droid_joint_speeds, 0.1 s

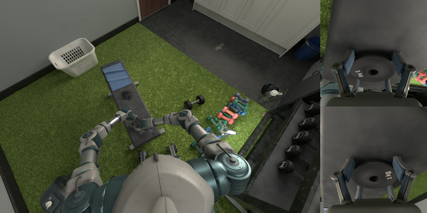R joints 61 0 -110 65 -127 52 -142, 414 75 448, 11 11 -99, -72 70 0, 81. L joints 57 22 -88 58 72 -59 -96, 488 152 449, -10 -11 -99, 72 -70 0, 80. Torso joints 235. Base. Head -12 66. Camera 138 -11 1513, 40 -8 -91, -20 -98 0

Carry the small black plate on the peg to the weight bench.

[0.01, 0.11, -0.03, 0.21, -0.11, 0.03, 0.14, 0.00, 0.02, 0.06, 0.02, 0.03, 0.02, -0.02, -0.04, 0.00, 0.000, 0.000, 0.000, 0.00, 0.00, 0.00]
